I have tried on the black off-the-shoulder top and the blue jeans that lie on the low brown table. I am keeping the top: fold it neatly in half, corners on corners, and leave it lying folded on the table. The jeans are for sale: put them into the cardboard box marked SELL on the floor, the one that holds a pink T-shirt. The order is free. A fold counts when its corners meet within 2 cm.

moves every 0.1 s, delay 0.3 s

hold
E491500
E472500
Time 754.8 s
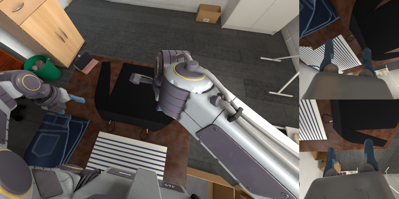C568 R514588287494600505496494600072e548529228 L425600283500600501584499554072e463526237 E512569

E453500
E450500
E465500
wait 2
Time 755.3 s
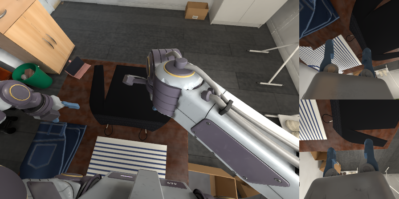C568 R508588288494600505484494599072e549529233 L420600273500600501577499564072e464526232 E505569

hold
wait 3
R500499500 L500499500
R500494500e500494500 L500494500e500494500
R500485500e500485500 L500485500e500485500
R500475500e500477499 L500475500e500477499
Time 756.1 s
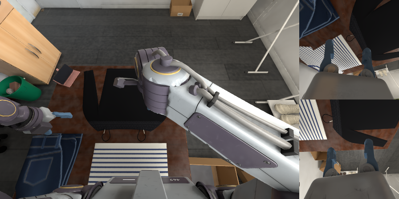C568 R503588288493600504475494597072e550529237 L417600265500600501571499571072e464526228 E500569

R500469500e499473499 L500469500e500472498
R500468500e499471499 L500468500e500471498
R500470500e499471500 L500470500e500471499
R500476500e501472502 L500476500e500472503
Re501481502
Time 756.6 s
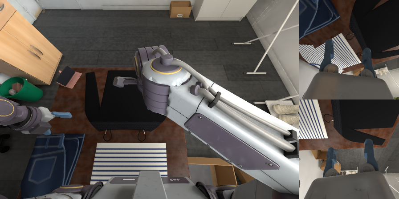C568 R503587288493600504475494597072e549530237 L417599265500600501571499571072e465527228 E500569

hold
L500498500
hold
hold
hold
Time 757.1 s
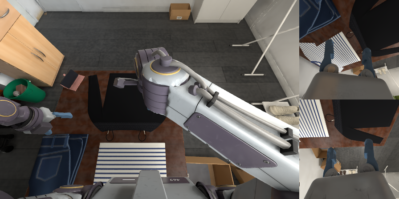C568 R503589288493600504475495597072e550529237 L417601265500600501571499571072e465526228 E500569

hold
B501498504
B504494510
B507490518
B510486525
B512482532
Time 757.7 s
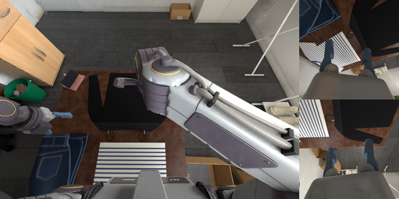C568 R503588288493600504475495597072e550529237 L417600265500600501571499571072e464526228 E500569

B515478539
B518475546
B520472552
B522469558
B525466563
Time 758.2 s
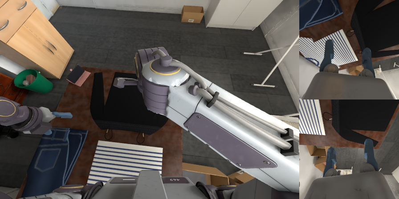C568 R503588288493600504475495597072e550529237 L417600265500600501571499571072e465526228 E500569

B527463568
B529461572
B530459576
B532458579
B533457581
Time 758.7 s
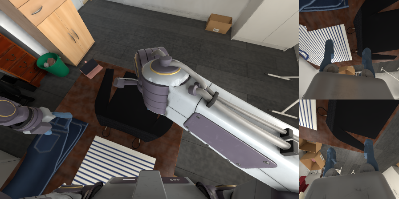C568 R503588288493600504475495597072e548529235 L417600265500600501571499571072e463526228 E500569

B534456583
B534455585
B534454585
B534454585
B534455584
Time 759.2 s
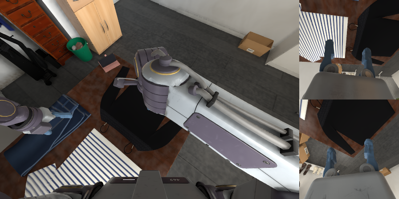C568 R503588288494600504475495597072e548529234 L417600265500600501571499571072e463526228 E500569

B534456583
B533457581
B532458578
B530460574
B528462570
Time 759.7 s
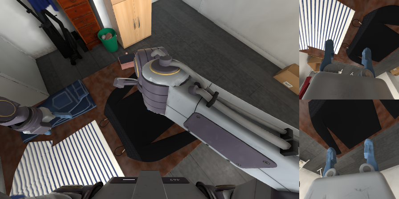C568 R503588288494600504475495597072e548529234 L417600265500600501571499571072e463526228 E500569

B526465566
B524467561
B522470556
B519473550
B516476544
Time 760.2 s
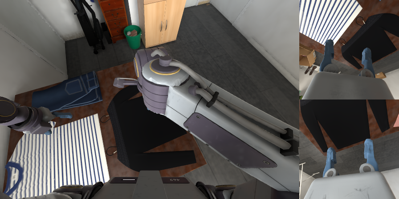C568 R503588288494600504475495597072e548529235 L417600265500600501571499571072e463526228 E500569

B514480537
B511484529
B508488522
B505491515
B503495508
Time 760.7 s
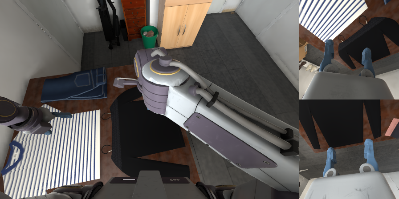C568 R503588288493600504475495597072e549529236 L417600265500600501571499571072e464526228 E500569

hold
hold
hold
hold
hold
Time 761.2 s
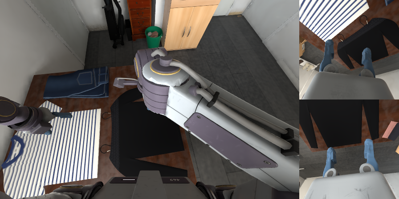C568 R503588288493600504475494597072e550529237 L417600265500600501571499571072e464526228 E500569

hold
R501501501500498500496 L501501501500499500497
R506507504502486501500 L505506508501492498500
R512515509503473502492 L511512518502485497494
R521526515505462502500 L518520530503479495500
R529535520506458502496 L524526540503476495500
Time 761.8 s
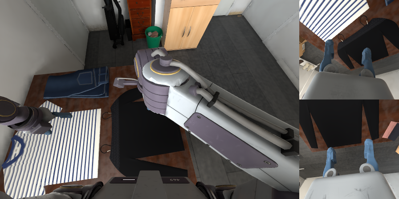C568 R503588288493600504475494597072e550529237 L417600265500600501570499571072e465526228 E500569

R533540522506456502500 L528530546503475494500
R535543523507456502496 L530533549503474493495
R536543524508455502500 L531534550503474493500
R536544524508456502496 L531534550502475493496
R537543524509456502500 L532534551502475493500
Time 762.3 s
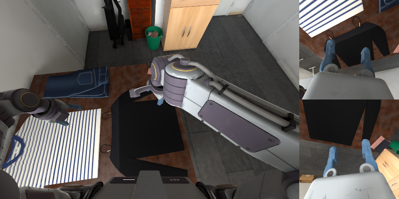C568 R511599294489599506434488574060e556530240 L424608276505600504550494587066e460527234 E500569

R537544524510456501495 L532533551502475492497
R536544524511456501500 L532533551502475492500
R536544524511456501496 L531533550501474492497
R535545524512456500500 L530535550501474492500
R533547524512456500497 L530537549501475492500
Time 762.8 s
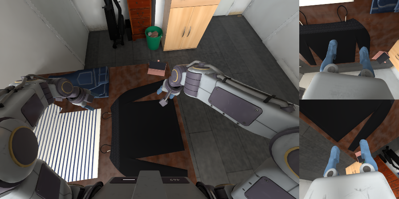C568 R526616303482598507404481521048e561534247 L436622296512599508517490598055e454534246 E500569

R530549523513457500500 L529540546500475491500
R526552521513457500500 L527543543500475491500
R520555518514457500500 L525548538500475491500
R514556515515457499500 L523551533499475491497
R508553512515457499500 L519551525499475490500
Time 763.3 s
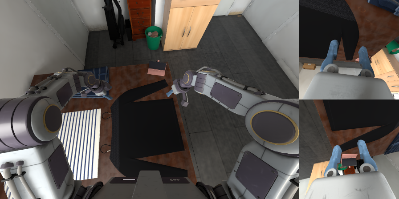C568 R539634313476597509411481460041e564545258 L448636316519597513481490598052e449546259 E500569

R502547508515459499500 L514547518499476490500
R499537505512469500500 L509538511499482493500
R497527503508480500500 L505528507500488496500
R498516502 L503516504500494498500
R499508501 L501508502
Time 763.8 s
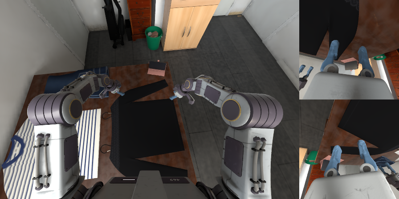C568 R544656319470595511449494414041e564561267 L457655328526595518449498586049e446565269 E500569

hold
hold
hold
R500512500 L500513500
R500524500 L500525500
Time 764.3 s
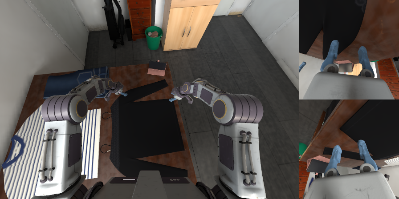C568 R544663319468594512465500406041e564567270 L459662330527594520440500580049e445571271 E500569

R500531499 L500532500500501500500
R500531499 L501530500
R500524499 L501524500
R500518500 L500518500
hold
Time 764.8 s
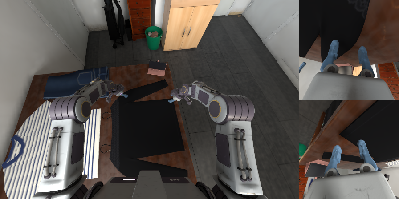C568 R544669319468594511465500406041e564571271 L459670330527594520441500580049e445576272 E500569

R500505500
L500502500
hold
hold
hold
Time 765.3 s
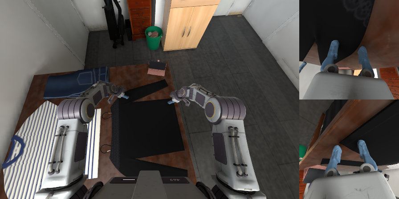C568 R544675319468594512465500406041e564577272 L459675330528594520441500581049e444582273 E500569

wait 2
R500502500
L500502500
L500503500
R500503500501500500493 L500503499501500500493
R499503498 L501503498
R499502497500501500486 L502503497501500500484
R498502496 L503503495
R499502496500500499487 L503503495500500501481
R498502496501500499500 L503503495
R498502496501500500490 L503503495500500501490
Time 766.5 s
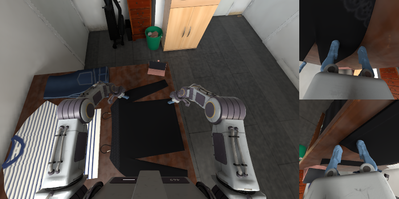C568 R544675319468594512465500406033e564577272 L459675329528594520441500581045e444582273 E500569

R498503495 L503503495
R498503495500500500492 L503502495500500500490
R498502495 L503502495500500500491
R499502495500500499495 L504503494500500500493
R499502494 L504502494
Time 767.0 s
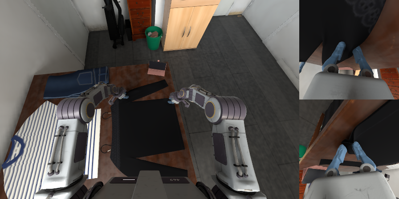C568 R543675317468594512465500406013e563576272 L461675328528594520441500581018e445580272 E500569

R499503494 L504503494
hold
hold
R500502497500500500500
R500502497500500500490
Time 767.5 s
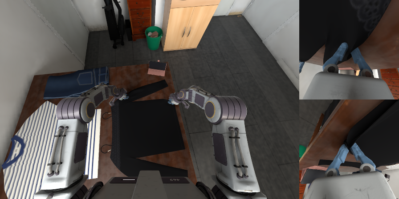C568 R542676316468594512465500406004e562575271 L462676326528594520441500581006e446579272 E500569

hold
R500502498
hold
hold
hold
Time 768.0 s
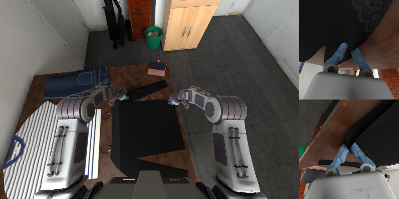C568 R542676315468594512465500407004e562575271 L462676326528594520441500581006e447579272 E500569

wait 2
R500498498504497497500 L501494496503505504500
R501493497507494494500 L501485495507511508500
R501485494510491491500 L501471492509516511500
R501479493511490490500 L501460491510518512500
R501476490511490489500 L502455487510518513500
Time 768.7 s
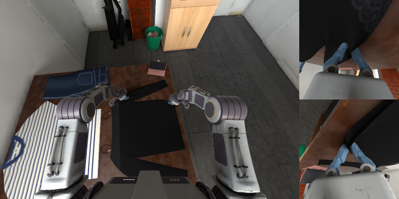C568 R542676315469594513465501406003e562574271 L462675325528594520442499581006e447578272 E500569

R501477486511490488500 L503454481509518513500
R502479482510490488500 L503458474509518514500
R503482480510490488500e479473485 L504462469508518514500e524455472
R503486481510490487500e485477486 L504469469507519515500e518461472
R503490483509490488500e490483489 L503477472506518514500e512469476
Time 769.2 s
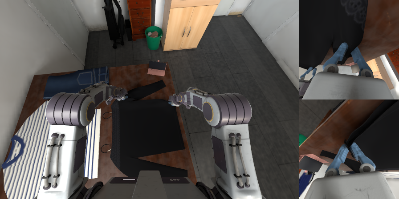C568 R542668312479595524479519404003e554563268 L463661321518594528464480591006e457562268 E500569

R502494488506492491500e494489493 L501486481504513511500e508481483
Re496494496
hold
hold
hold
